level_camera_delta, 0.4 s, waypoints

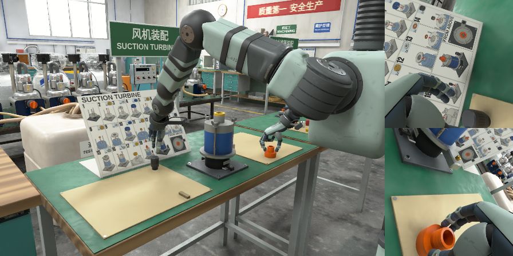R 333 382 1115, 0 100 0, -95 0 31, 34, tips 13 16 105, 20 63 106, 5 63 105, -8 34 56. L -124 336 972, -13 99 -4, 24 0 -97, 49, tips 13 -9 104, 20 -70 105, 5 -70 105, -8 -34 55. Base. Camera 416, 0 26 97, 100 -1 0

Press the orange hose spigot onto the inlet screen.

R500500500500500500473t500507500i500490500m500490500r499500500 L493533494500500500488t500494500i500504500m500504500r500500500 B500500500
